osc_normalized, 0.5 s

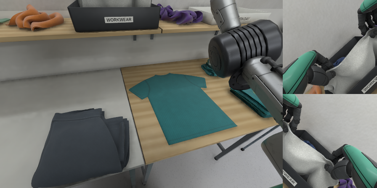R 713 -136 1300, 41 14 -90, 85 29 43, 0, tips 21 46 122, 22 63 127, 5 57 126, -13 50 121, -27 52 110. L 702 45 1300, 43 -8 -90, -88 18 -44, 0, tips 20 -43 123, 24 -59 127, 7 -53 127, -12 -47 122, -28 -49 109. Base. Head -12 36. Camera 147 -18 1284, 70 -17 -69, -20 -98 3

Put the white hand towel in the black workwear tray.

[0.100, 0.003, -0.062, 0.010, -0.016, 0.000, 1.00, 0.000, 0.000, 0.000, 0.000, 0.000, 0.000, 0.000, 0.000, 0.000, 0.000, 0.000, 0.000, 0.000, 0.000, 0.000, 0.100, 0.011, -0.053, -0.001, -0.006, 0.000, 1.00, 0.000, 0.000, 0.000, 0.000, 0.000, 0.000, 0.000, 0.000, 0.000, 0.000, 0.000, 0.000, 0.000, 0.000, 0.000, 0.000, 0.000, 0.000, 0.000, 0.000]
